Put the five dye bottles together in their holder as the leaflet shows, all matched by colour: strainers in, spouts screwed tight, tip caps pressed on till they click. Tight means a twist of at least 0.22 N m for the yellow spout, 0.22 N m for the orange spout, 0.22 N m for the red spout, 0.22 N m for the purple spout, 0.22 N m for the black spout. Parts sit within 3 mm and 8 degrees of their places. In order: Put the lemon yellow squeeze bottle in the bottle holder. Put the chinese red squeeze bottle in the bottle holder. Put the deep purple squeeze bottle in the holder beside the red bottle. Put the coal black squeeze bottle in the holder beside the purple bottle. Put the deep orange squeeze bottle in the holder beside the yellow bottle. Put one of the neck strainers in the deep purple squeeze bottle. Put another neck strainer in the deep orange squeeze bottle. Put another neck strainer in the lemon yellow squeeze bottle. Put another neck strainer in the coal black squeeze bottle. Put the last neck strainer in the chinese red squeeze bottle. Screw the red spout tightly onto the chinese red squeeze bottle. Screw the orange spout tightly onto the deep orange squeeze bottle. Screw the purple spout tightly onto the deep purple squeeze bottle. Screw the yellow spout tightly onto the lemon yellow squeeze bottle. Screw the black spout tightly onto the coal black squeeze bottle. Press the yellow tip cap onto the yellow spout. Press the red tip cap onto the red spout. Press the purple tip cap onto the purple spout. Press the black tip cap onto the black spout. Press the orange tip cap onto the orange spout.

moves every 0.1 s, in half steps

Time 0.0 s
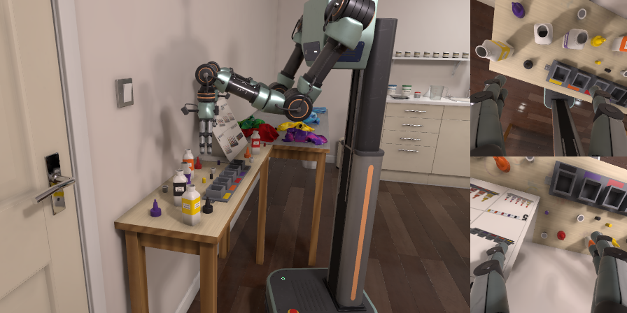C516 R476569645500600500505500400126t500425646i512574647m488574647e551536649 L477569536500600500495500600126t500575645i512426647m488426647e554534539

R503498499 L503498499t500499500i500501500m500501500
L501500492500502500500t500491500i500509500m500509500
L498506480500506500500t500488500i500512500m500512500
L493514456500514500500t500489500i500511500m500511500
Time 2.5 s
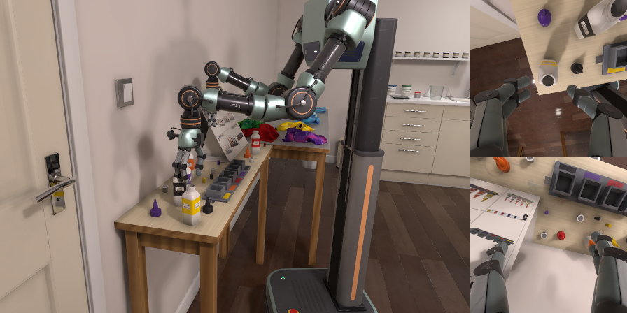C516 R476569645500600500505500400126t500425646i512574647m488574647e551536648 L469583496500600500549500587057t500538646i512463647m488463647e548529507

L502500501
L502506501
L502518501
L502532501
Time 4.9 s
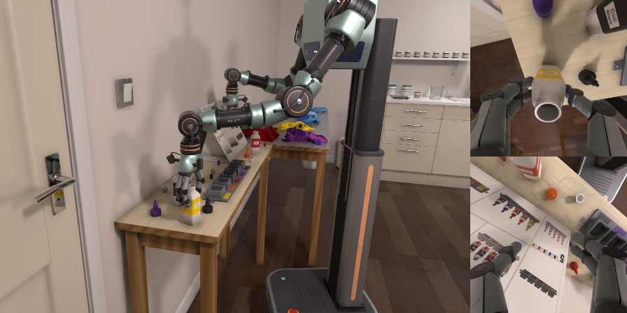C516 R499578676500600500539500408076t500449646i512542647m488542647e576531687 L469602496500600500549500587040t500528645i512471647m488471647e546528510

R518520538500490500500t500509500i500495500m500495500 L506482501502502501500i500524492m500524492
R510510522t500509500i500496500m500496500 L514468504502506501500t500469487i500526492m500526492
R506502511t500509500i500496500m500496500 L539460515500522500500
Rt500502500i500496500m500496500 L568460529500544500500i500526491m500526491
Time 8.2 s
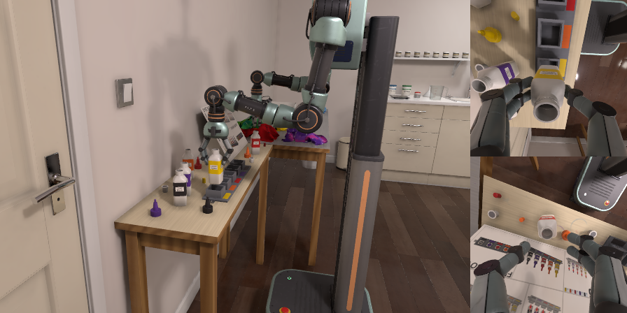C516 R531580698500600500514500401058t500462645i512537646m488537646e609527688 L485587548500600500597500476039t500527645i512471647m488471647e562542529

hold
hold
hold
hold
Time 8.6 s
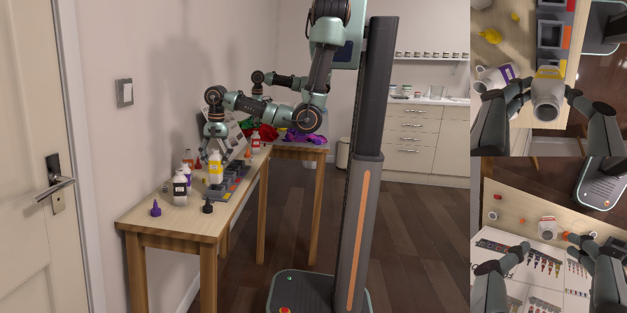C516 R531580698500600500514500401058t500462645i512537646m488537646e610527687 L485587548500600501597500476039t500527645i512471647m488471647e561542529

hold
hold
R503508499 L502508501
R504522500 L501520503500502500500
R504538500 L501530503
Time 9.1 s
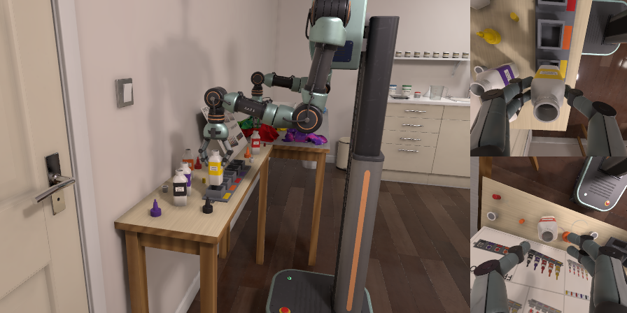C516 R531581698500600500514500401058t500462645i512537646m488537646e610527686 L485589548500600501597500476039t500527645i512471647m488471647e562542529

R504550502 L501538503t500471488m500527491
R503554499 L502540501
R501554498 L501538498
R501550498 L501528498
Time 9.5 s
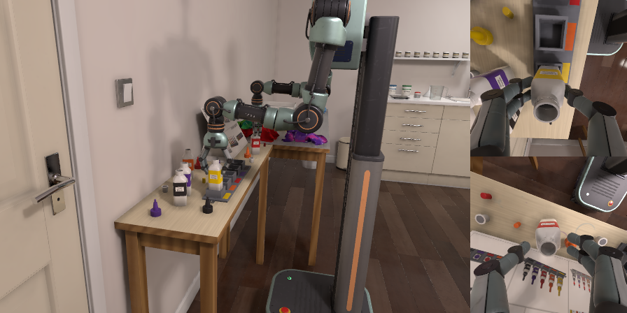C516 R531594698500600500514500401058t500462645i512537646m488537646e609531681 L485598549500600500597500475039t500527645i512471646m488471647e562542529

R503544499 L501516498
R503530499
R503516499
R501506498
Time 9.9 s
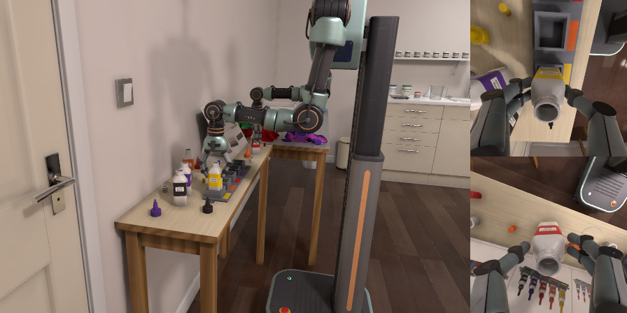C516 R531601698500600500514500401058t500462645i512537646m488537646e608533677 L485600549500600501597500475039t500528645i512471646m488471646e562542529

hold
R501498498
hold
Rt500504500i500496500m500496500 L503500499t500477492i500520494m500520494
Rt500505500i500495500m500495500 Lt500492498i500507499m500507499
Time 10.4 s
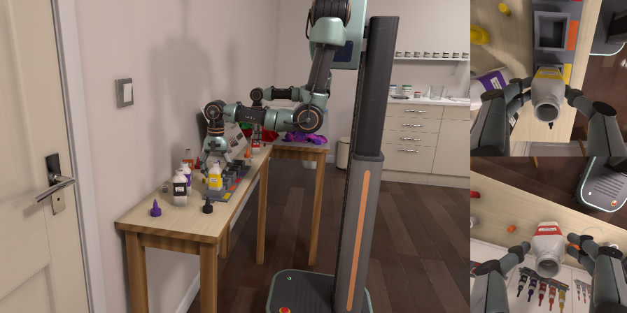C516 R531602698500600500514500401055t500463645i512536646m488536646e607533677 L485600549500600501597500475040t500528645i512471646m488471646e562542529

R501500498 L501502498t500501500i500499500m500499500
Rt500505500i500495500m500495500 Lt500502500i500498500m500498500
Rt500505500i500495500m500495500 Lt500502500i500496500m500496500
Rt500505500i500495500m500495500 Lt500503500i500496500m500496500
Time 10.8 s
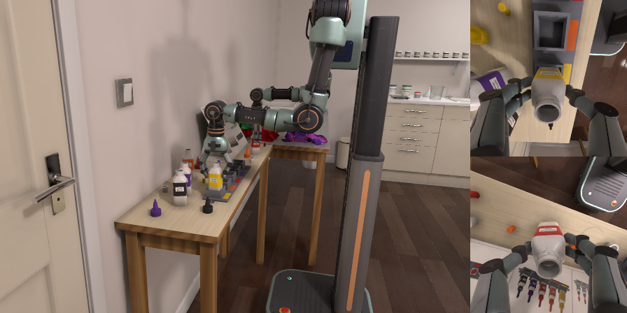C516 R531602698500600500514500401045t500468645i512531647m488531647e607534677 L485601549500600501597500475045t500531645i512469647m488469647e562542529

Rt500505500i500495500m500495500 L501498498t500507500i500494500m500494500
Rt500505499i500496499m500496499 L501484498t500506500i500496500m500496500
Rt500517495i500487497m500487497 L503466499i500498500m500498500
Rt500528489i500479493m500479493 L503446499
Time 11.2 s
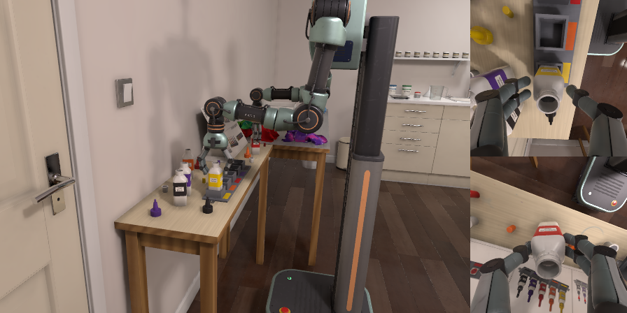C516 R531602698500600500514500401041t500471645i512529646m488529646e607533677 L485596549500600501597500475055t500537645i512464647m488464647e562542529

R503496499t500531487i500477492m500477492 L503434499
R503484499t500531487i500475492m500475492 L501432498498500499500
R498470504500504500500 L501436498
R490456524500514500500t500530488 L503456499
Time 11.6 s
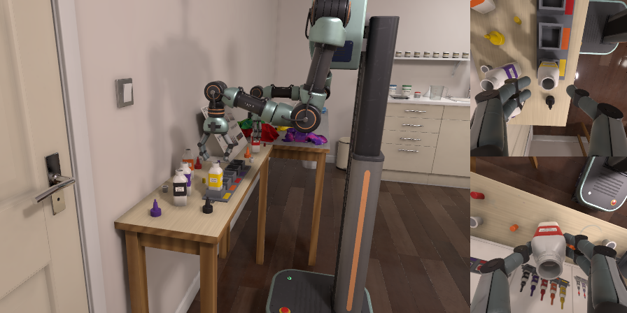C516 R531598699500600500511500401040t500472645i512528646m488528646e608533678 L485582549500600500597500475056t500537645i512464647m488464647e561542530

R480446548500524500500 L501470498
R472448564500534500500 L501486498
R469454572500540500500
R472462564500534500500
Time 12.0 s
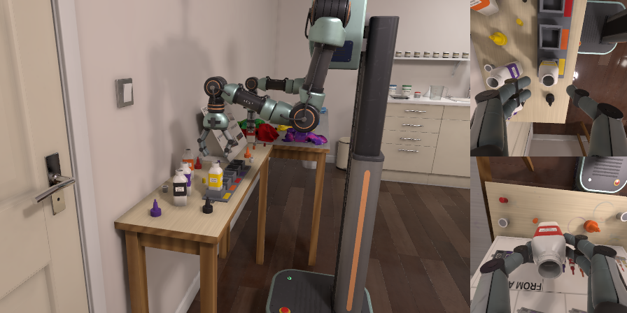C516 R524588713500600500486500401040t500472645i512528646m488528646e601527688 L485580549500600500597500475056t500537645i512464647m488464647e560542531

R478468551500524500500
R488478534500514500500
R493486521502508501500
hold
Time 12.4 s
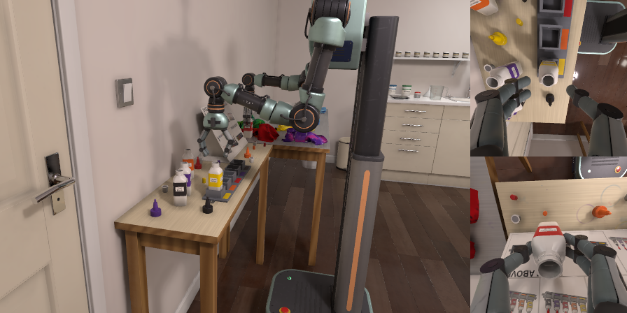C516 R522584720500600500476500403040t500472645i512528646m488528646e596524692 L485580549500600500597500475056t500537645i512464647m488464647e560542531

R500496500
hold
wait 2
B500504500
B500511500
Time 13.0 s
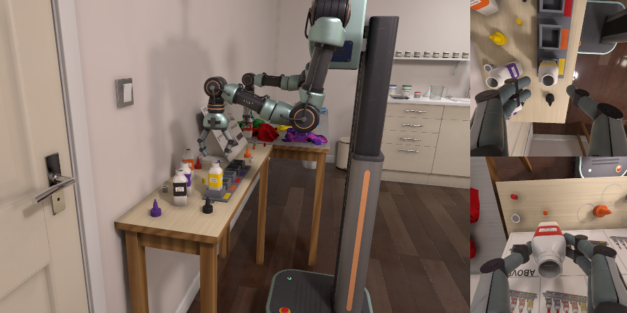C516 R521584720500600500477500403040t500472645i512528646m488528646e596524691 L485580549500600500597500475056t500537645i512464647m488464647e560542530

B499520499
B499528499
B498536499
B498541499
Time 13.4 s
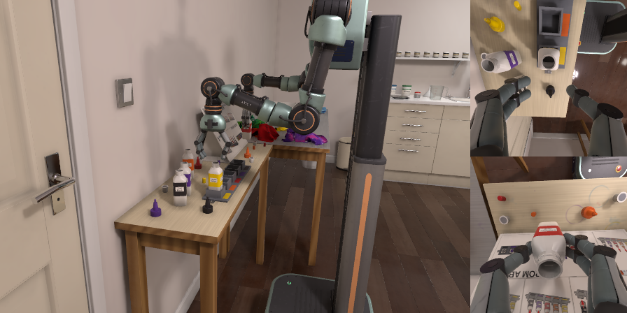C516 R520585712500600500476500403040t500472645i512528646m488528646e594524680 L483580540500600499597500475056t500537645i512464647m488464647e557542519

B498548499
B498554499
B498558499
B498564499
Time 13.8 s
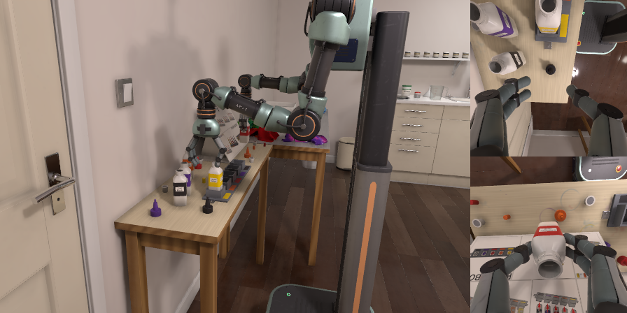C516 R516585691500600500476500403040t500472645i512528646m488528646e589524658 L479580519500600499597500475056t500537645i512464647m488464647e552542497

B498566498
B497568498
B497570499
B497570499
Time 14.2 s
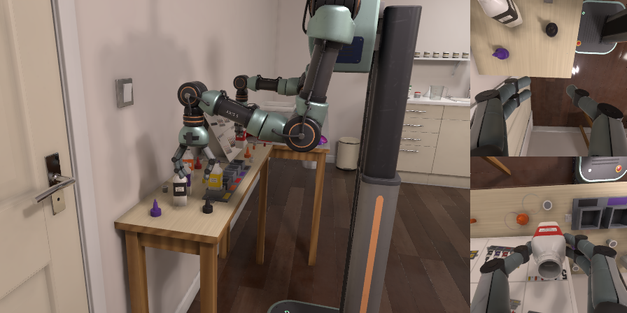C516 R509584658500600500476500403040t500472645i512528646m488528646e584524629 L471580487500600500597500474056t500537645i512464647m488464647e546542468

B497571498
B497569498
B498569498
B498565499
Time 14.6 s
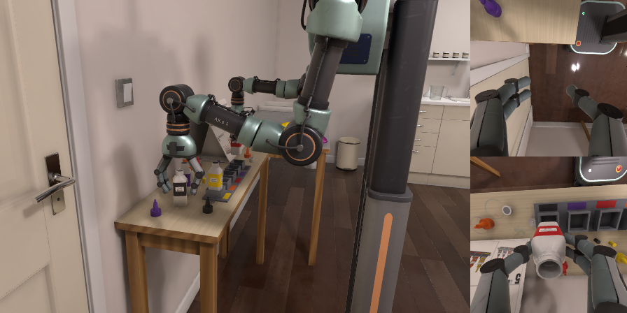C516 R504584629500600500475500403040t500472645i512528646m488528646e578524599 L465580458500600500596500473056t500537645i512464647m488464647e539542439

B498560499
B497555499
B498550499
B498544499
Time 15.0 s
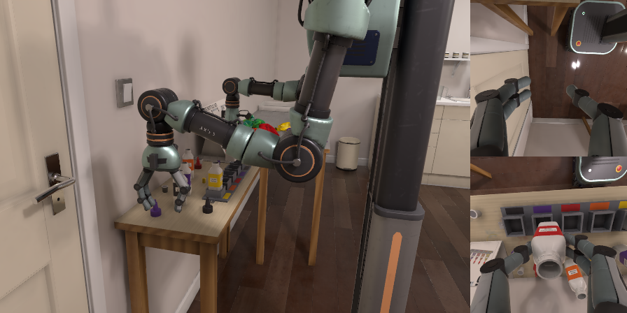C516 R499584605500600501475501403040t500472645i512528646m488528646e573524575 L459580434500600500596500473056t500537645i512464647m488464647e534542415

B499538499
B499530499
B499523499
B499515500
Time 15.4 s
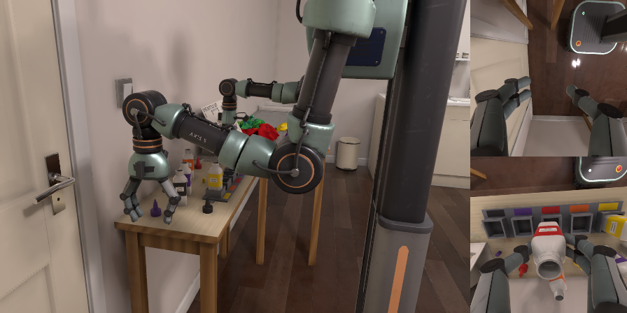C516 R496584592500600501474501403040t500472645i512528646m488528646e570524562 L456580421500600500596500473056t500537645i512464647m488464647e530542402

hold
hold
hold
hold
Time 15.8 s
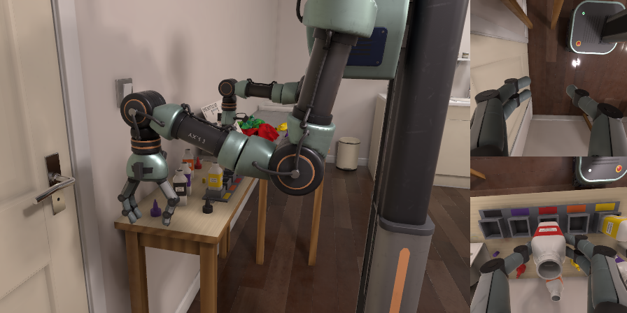C516 R496584591500600500474500403040t500472645i512528646m488528646e570524560 L456580420500600500596500473056t500537645i512464647m488464647e530542400

hold
hold
hold
hold
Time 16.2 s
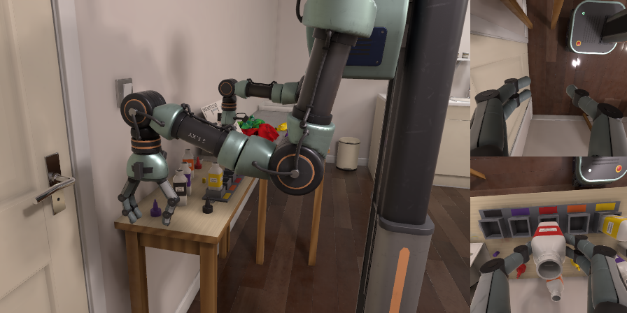C516 R496584591500600500475500403040t500472645i512528646m488528646e570524560 L456580420500600500596500473056t500537645i512464647m488464647e530542400

hold
R503506499
R501516498500498500500
R502526496
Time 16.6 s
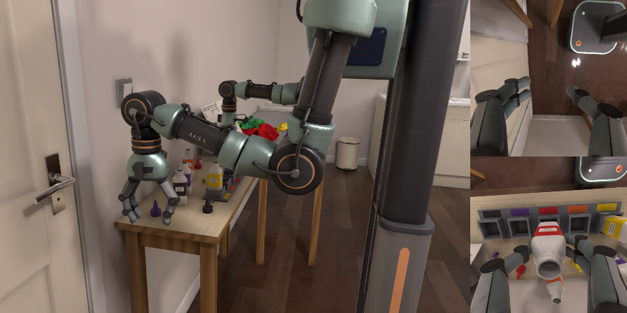C516 R496586591500600500475500403040t500472645i512528646m488528646e569525559 L456580420500600500596500473056t500537645i512464647m488464647e530542400

R502534496
R502538496
R501538498
R501534498
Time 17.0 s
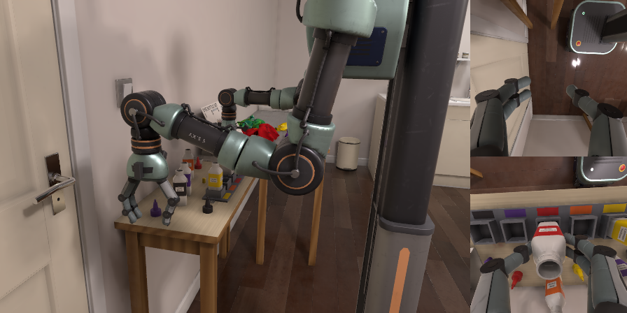C516 R496594590500600500475500403040t500472645i512528646m488528646e567527556 L456580420500600500596500473056t500537645i512464647m488464647e530542400

R501532498
R503522499
R502512496
R502504496
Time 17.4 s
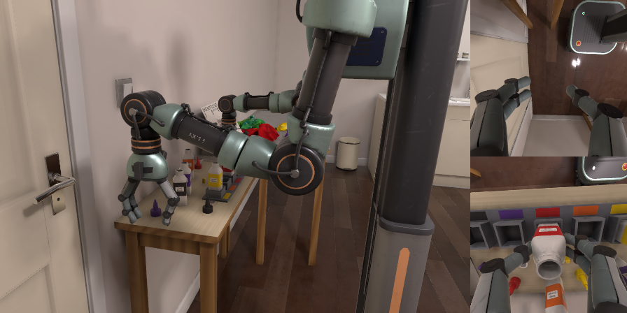C516 R496600590500600500475500403040t500472645i512528646m488528646e566528554 L456580420500600500596500473056t500537645i512464647m488464647e530542400

hold
hold
R501500498t500516496i500487497m500487497
Rt500500501i500499500m500499500
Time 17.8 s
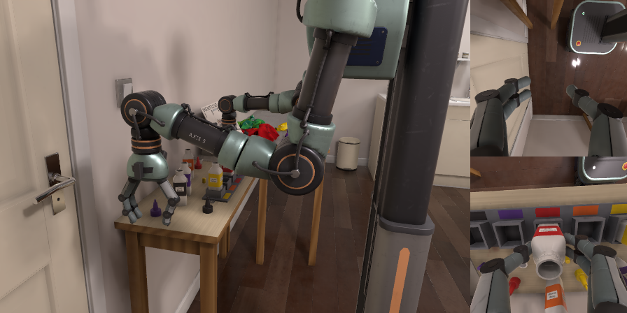C516 R496600590500600500475500403040t500472645i512528646m488528646e566528554 L456580420500600500596500473056t500537645i512464647m488464647e530542400

Rt500499500i500501500m500501500
R503502499t500498499i500503500m500503500
Rt500497499i500504500m500504500
R501498498t500494500i500507500m500507500
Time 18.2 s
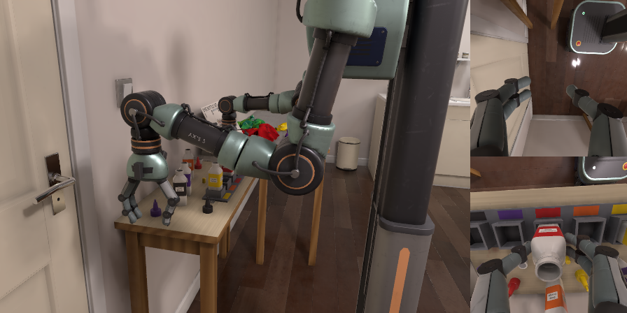C516 R496601591500600500475500403047t500468645i512532646m488532646e566528554 L456580420500600500596500473056t500537645i512464647m488464647e530542400

R501482498t500493500
R501464498
R503446499t500498500
R502434496500502500500
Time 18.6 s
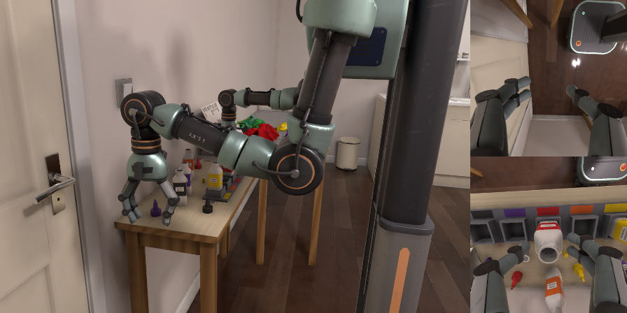C516 R496593591500600500475500403058t500462645i512537646m488537646e567527556 L456580420500600500596500473056t500537645i512464647m488464647e530542400

R492430492500508500500
R478432486498518499500
R454444470498536499500
R434454452500554500500
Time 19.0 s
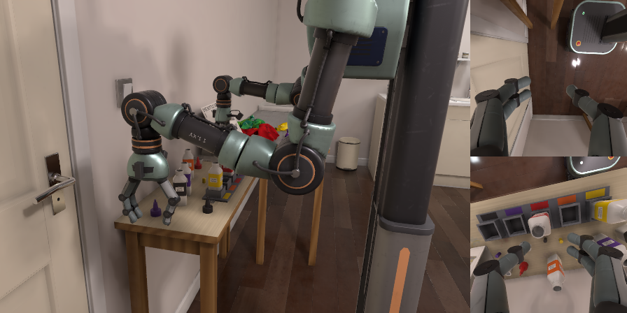C516 R491581588500600500461500408057t500462645i512537646m488537646e564525558 L456580420500600500596500473056t500537645i512464647m488464647e530542400

R425472437500568500500
R424488428500574500500
R426500423500580500500
R433506423500580500500
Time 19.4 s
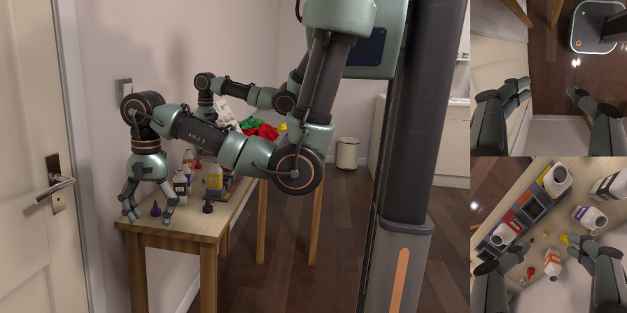C516 R472578571500600499415500447057t500462645i512537646m488537646e548529546 L456580420500600500596500473056t500537645i512464647m488464647e530542400

R433512423500576500500
R437516428502568501500
R445516435502554501500
R459514450500536500500
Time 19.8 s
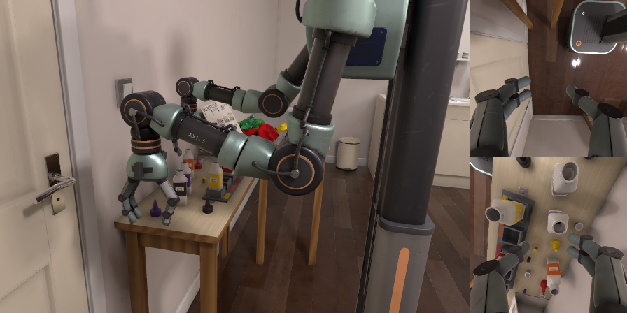C516 R459582557500600500400500490057t500462645i512537646m488537646e535530532 L456580420500600500596500473056t500537645i512464647m488464647e530542400

R473508467499522502500
R485504478499512502500
R494502489
hold
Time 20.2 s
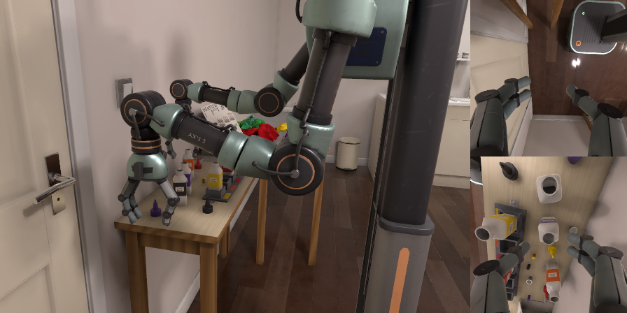C516 R456583553500600499400500498057t500462645i512537646m488537646e532529529 L456580420500600500596500473056t500537645i512464647m488464647e530542400

hold
hold
R502506501
R502516501
R503530499502502501500
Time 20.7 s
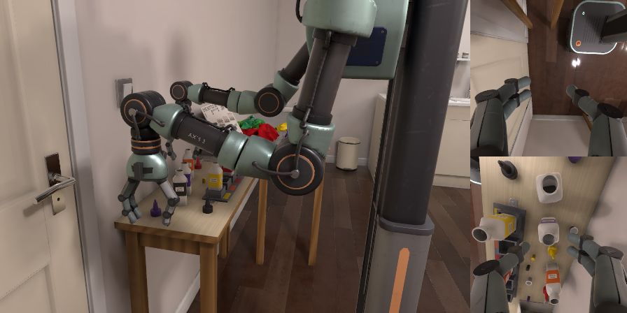C516 R456585553500600499400500498057t500462645i512537646m488537646e532529529 L456580420500600500596500473056t500537645i512464647m488464647e530542400

R501542498
R503548499500500500500
R501548498
R501544498
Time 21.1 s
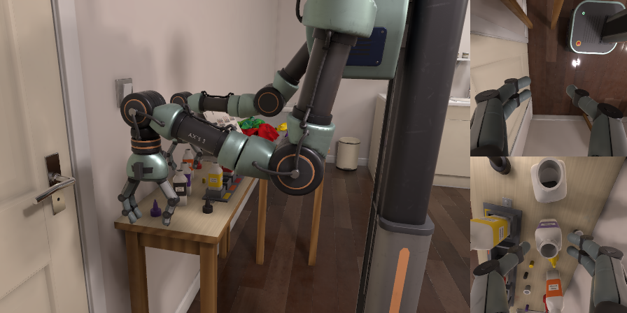C516 R456595553500600500400500499057t500462645i512537646m488537646e531528528 L456580420500600500596500473056t500537645i512464647m488464647e530542400

R503534499
R503524499
R503514499
hold
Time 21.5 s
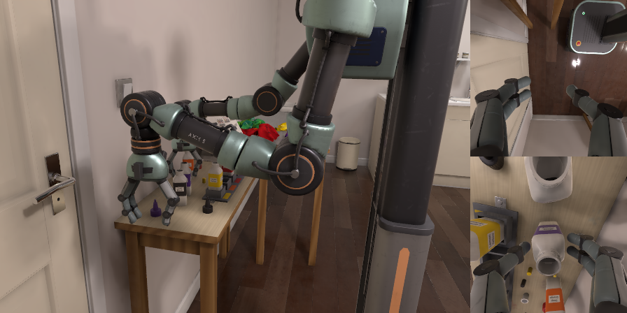C516 R456601553500600500400500499057t500462645i512537646m488537646e530528528 L456580420500600500596500473056t500537645i512464647m488464647e530542400

hold
hold
R501498498t500505500i500495500m500495500
R501500498
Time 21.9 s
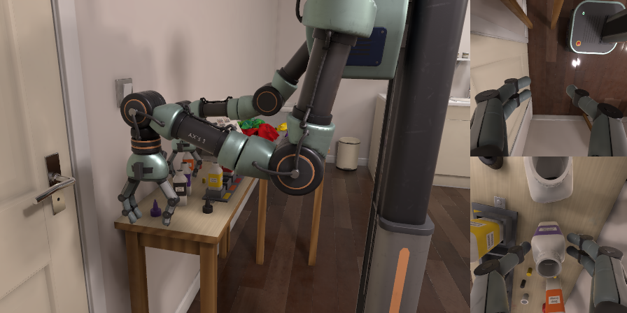C516 R456602553500600500400500498054t500464645i512535646m488535646e530528528 L456580420500600500596500473056t500537645i512464647m488464647e530542400

hold
Rt500504500i500495500m500495500
Rt500504500i500495500m500495500
Rt500504500i500495500m500495500
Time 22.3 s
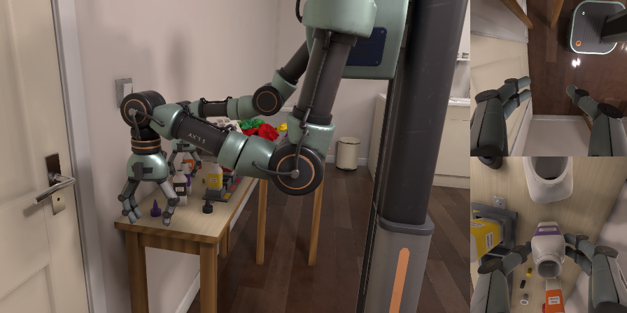C516 R455602553500600500400500498044t500469645i512530646m488530646e530528528 L456580420500600500596500473056t500537645i512464647m488464647e530542400

Rt500501500i500495500m500495500
Rt500505499i500496499m500496499
Rt500518495i500488497m500488497
R503496499t500529490i500480494m500480494
R504482502t500531488i500478493m500478493
R509468510t500531488i500476492m500476492
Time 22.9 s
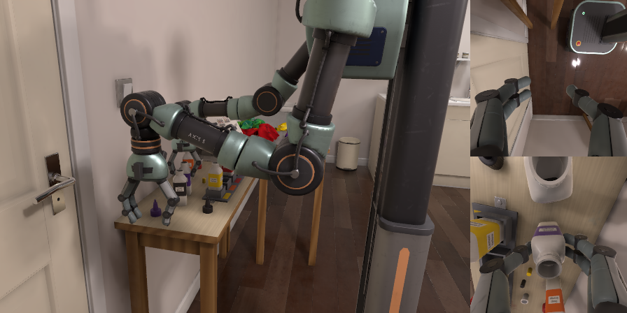C516 R456602553500600500400500498040t500471645i512528646m488528646e530528528 L456580420500600500596500473056t500537645i512464647m488464647e530542400

R524462536i500475492m500475492
R540464565
R548462586
R548462592500502500500
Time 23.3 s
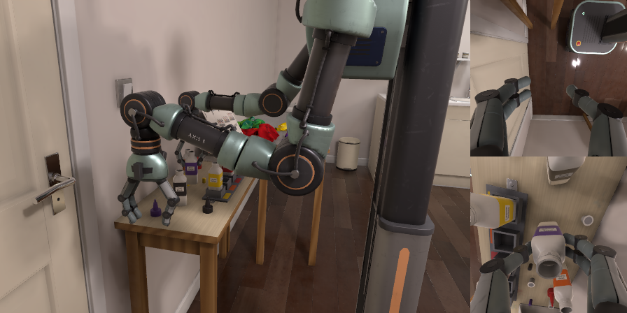C516 R462593565500600500400500498040t500471645i512528646m488528646e537529536 L456580420500600500596500473056t500537645i512464647m488464647e530542400

R548462597500506500500
R545462598500508500500
R546468596501512498500
R549472595501516498500
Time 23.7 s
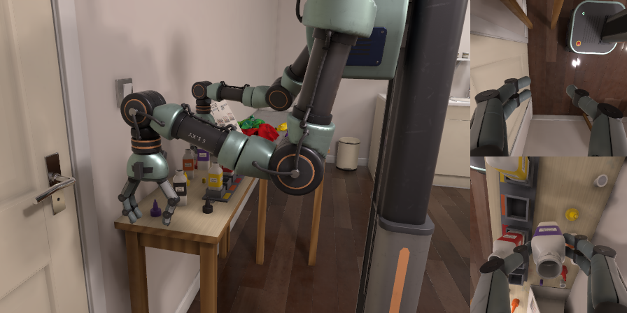C516 R472586586500600500400500504040t500471645i512528646m488528646e543525550 L456580420500600500596500473056t500537645i512464647m488464647e530542400

R554480593500518500500
R560492589500518500500
R574508575500516500500
R582522553502514501500
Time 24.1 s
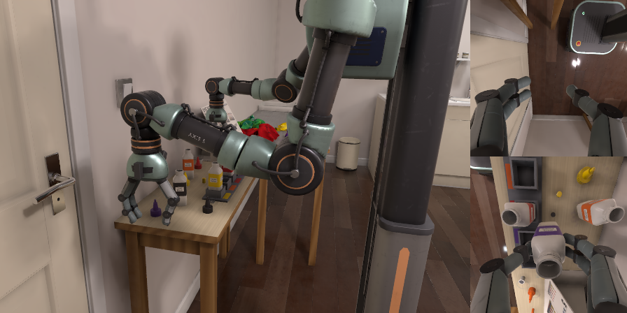C516 R485585605500600500402500517040t500471645i512528646m488528646e551519561 L456580420500600500596500473056t500537645i512464647m488464647e530542400

R581526535502512501500
R569520517500510500500
R550512506500506500500
R532506503
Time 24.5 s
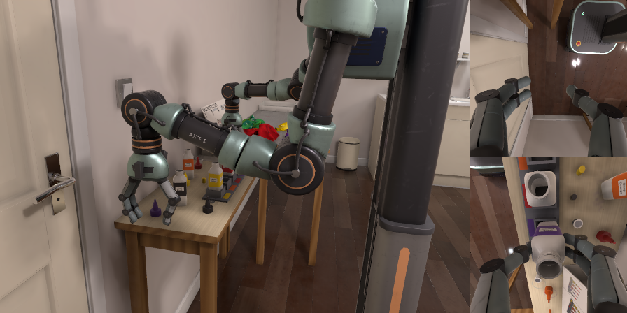C516 R500590611500600500403500525040t500471645i512528646m488528646e564519565 L456580420500600500596500473056t500537645i512464647m488464647e530542400

R515500500
hold
hold
hold
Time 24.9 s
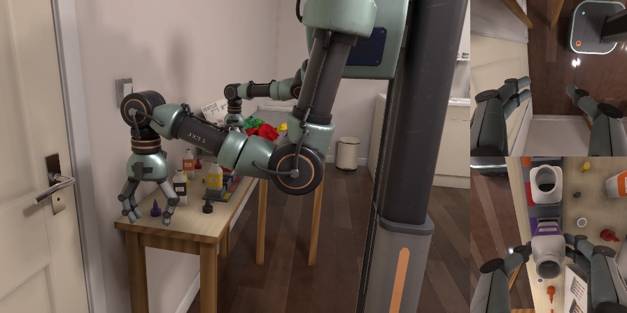C516 R501590611500600500403500525040t500471645i512528646m488528646e566519566 L456580420500600500596500473056t500537645i512464647m488464647e530542400

hold
hold
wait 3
R499508497
R497522497
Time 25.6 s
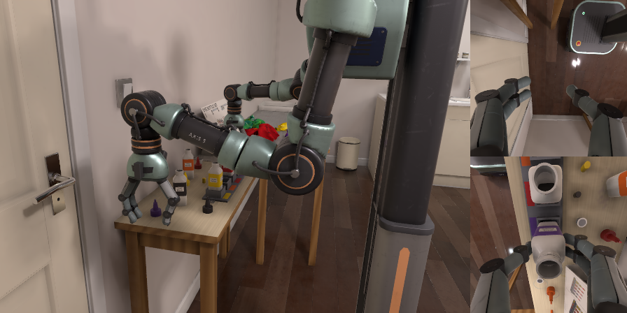C516 R501591611500600500403500525040t500471645i512528646m488528646e565519565 L456580420500600500596500473056t500537645i512464647m488464647e530542400

R498534495
R502538496
R501530498
R501518498
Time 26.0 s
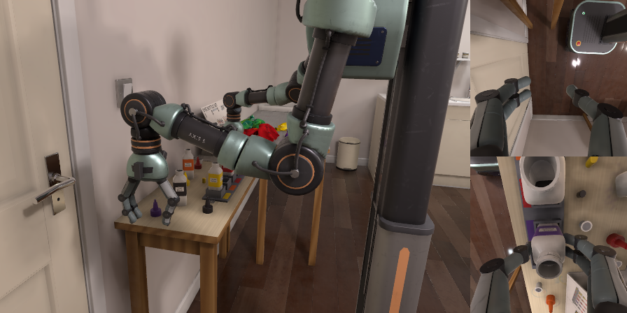C516 R501599611500600500403500525040t500471645i512528646m488528646e561521563 L456580420500600500596500473056t500537645i512464647m488464647e530542400

hold
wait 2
R502498496t500523492i500481495m500481495
R502500496t500508498i500493499m500493499
Rt500499500i500501500m500501500
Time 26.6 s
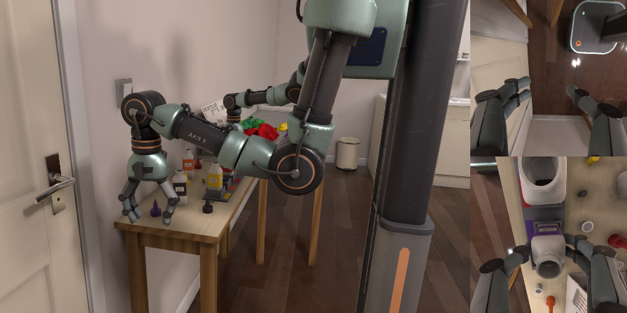C516 R501600611500600500403500525041t500471645i512528647m488529647e561521563 L456580420500600500596500473056t500537645i512464647m488464647e530542400

Rt500498500i500502500m500502500
Rt500497500i500503500m500503500
R501496498t500497500i500504500m500504500
R501482498t500493500i500507500m500507500
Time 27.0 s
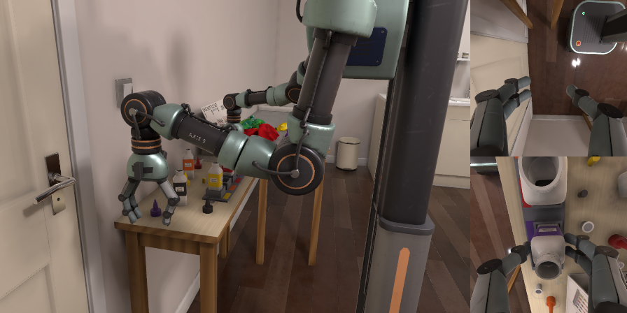C516 R501600611500600500403500525047t500467645i512531647m488531647e561521562 L456580420500600500596500473056t500537645i512464647m488464647e530542400

R501464498i500506500m500506500
R503446497t500496500
R502434496
R494438484
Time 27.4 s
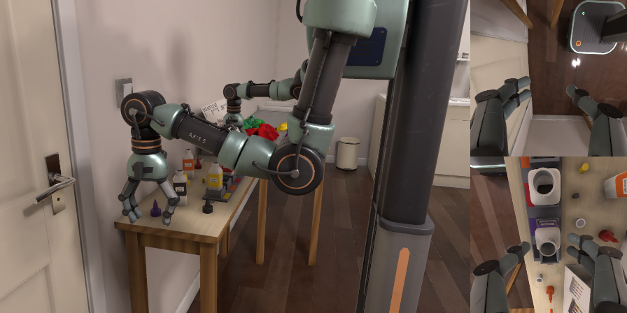C516 R500588611500600501403500525057t500462645i512537647m488537647e565519565 L456580420500600500596500473056t500537645i512464647m488464647e530542400

R484452467
R470460444
R458466421
R452470410
